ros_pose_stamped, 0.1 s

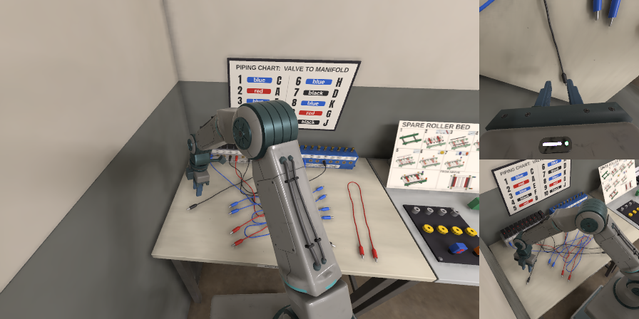R 530 305 83, -8 18 -98, -91 -41 0, 30. Base. Camera 8 148 707, 75 -2 -66, -2 -100 0
pose: {position: {x: 0.5299, y: 0.3048, z: 0.0830}, orientation: {x: -0.837, y: 0.538, z: 0.081, w: 0.055}}
gripper: {position: 0.0301}
base: {forward: 0.0000, left: 0.0000, turn_left: 0.000}

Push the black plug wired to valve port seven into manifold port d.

pose: {position: {x: 0.5108, y: 0.3234, z: 0.0755}, orientation: {x: -0.864, y: 0.494, z: 0.088, w: 0.048}}
